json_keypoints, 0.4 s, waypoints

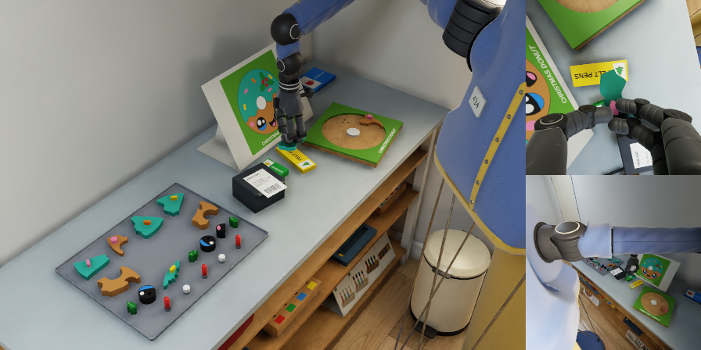R 408 -605 126, -1 3 -100, -21 98 3, 0, tips 0 -12 159, 15 12 161, -15 3 158. Camera 852 949 1276, -18 -76 -63, -98 22 1
{"arm": {"points": [409.0, -608.5, 246.1, 410.4, -614.5, 125.8, 406.2, -595.0, 126.4], "thumb": [0.0, -11.9, 159.0], "index": [15.2, 12.1, 161.2], "middle": [-15.2, 3.2, 157.8]}}

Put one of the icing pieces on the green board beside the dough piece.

{"arm": {"points": [284.2, -689.5, 245.4, 285.6, -696.1, 125.2, 279.3, -677.2, 125.7], "thumb": [0.0, -6.1, 155.5], "index": [15.2, 3.3, 156.9], "middle": [-15.2, 3.2, 157.4]}}
